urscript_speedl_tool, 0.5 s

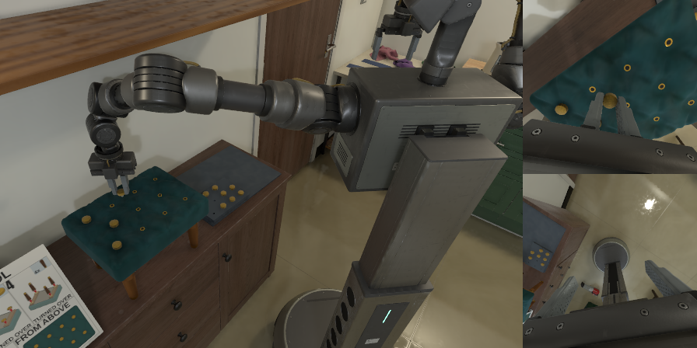R 450 389 1104, 0 100 0, 99 0 13, 110. L -365 693 735, 1 100 1, 99 -1 12, 22. Base. Camera 970, 4 64 77, 100 -6 0

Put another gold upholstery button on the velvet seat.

speedl(in_tool([0.000, 0.000, 0.000, 0.00, 0.00, 0.00]), a=5) # right
rq_move(0) # right
speedl(in_tool([-0.009, -0.048, 0.018, 0.00, 0.00, 0.00]), a=5) # left
rq_move(255) # left
set_base([0.000, 0.000, 0.000])
